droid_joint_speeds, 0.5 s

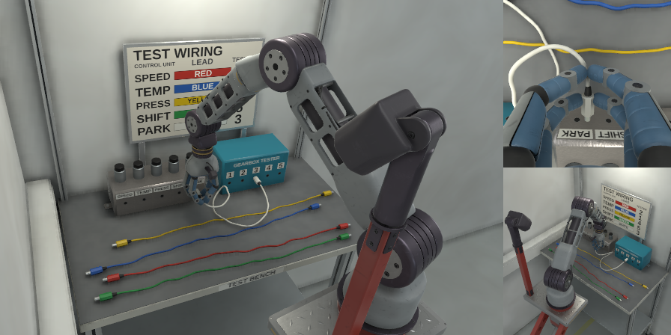R joints -12 47 93 2 43 -77, 786 128 85, -6 1 -100, 5 100 1, 0, tips 18 -7 147, 18 8 147, -18 13 145, -18 -12 145. Torso joints 535. Base. Camera -124 626 905, 67 -49 -56, -53 -84 10

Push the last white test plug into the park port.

[0.06, 0.13, -0.09, 0.01, -0.03, -0.02, 1.00, 0.000, 0.000, 0.000, 0.000, 0.000, 0.000, 0.000, 0.000, 0.000, 0.000, 0.000, 0.000, 0.000, 0.000, 0.000, 0.000]
